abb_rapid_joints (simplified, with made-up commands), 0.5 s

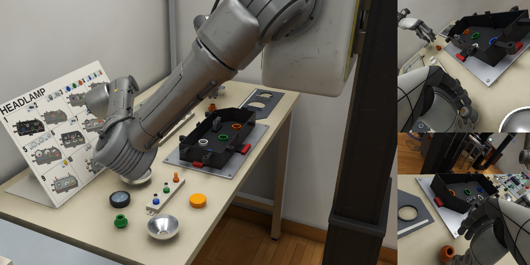R joints 27 65 -41 82 108 -83 -107, 482 -472 79, 0 1 -100, -44 90 1, 36, tips 14 25 134, 25 76 135, 6 77 136, -11 43 71. L joints 36 19 -52 88 67 -68 -49, 534 -30 37, 0 0 -100, 22 98 0, 22, tips 15 -31 134, 26 -69 135, 7 -69 136, -11 -46 61. Torso joints 891. Base. Camera -113 905 694, 38 -80 -47, -90 -43 -1
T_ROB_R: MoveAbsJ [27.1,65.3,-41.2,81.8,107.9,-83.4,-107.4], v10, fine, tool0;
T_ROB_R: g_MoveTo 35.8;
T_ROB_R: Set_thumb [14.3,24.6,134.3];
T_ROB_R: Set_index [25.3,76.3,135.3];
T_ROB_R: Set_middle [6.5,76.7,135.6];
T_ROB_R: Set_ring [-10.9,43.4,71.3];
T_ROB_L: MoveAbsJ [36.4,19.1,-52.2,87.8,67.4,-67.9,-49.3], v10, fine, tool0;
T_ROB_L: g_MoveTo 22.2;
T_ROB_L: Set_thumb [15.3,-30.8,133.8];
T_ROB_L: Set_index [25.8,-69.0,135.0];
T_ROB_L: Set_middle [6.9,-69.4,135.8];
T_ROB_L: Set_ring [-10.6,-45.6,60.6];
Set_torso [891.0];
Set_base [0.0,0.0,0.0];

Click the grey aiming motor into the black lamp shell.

T_ROB_R: g_MoveTo 35.9;
T_ROB_R: Set_thumb [13.9,24.9,134.5];
T_ROB_R: Set_index [25.7,76.7,135.3];
T_ROB_R: Set_middle [6.5,76.8,135.6];
T_ROB_R: Set_ring [-10.2,43.4,71.4];
T_ROB_L: MoveAbsJ [37.6,19.4,-52.1,98.6,64.7,-72.5,-38.3], v150, fine, tool0;
T_ROB_L: g_MoveTo 7.7;
T_ROB_L: Set_thumb [17.3,-47.7,128.8];
T_ROB_L: Set_index [24.6,-61.7,133.0];
T_ROB_L: Set_middle [6.9,-59.9,131.4];
T_ROB_L: Set_ring [-10.6,-46.3,60.4];
Set_base [0.1,0.1,0.0];
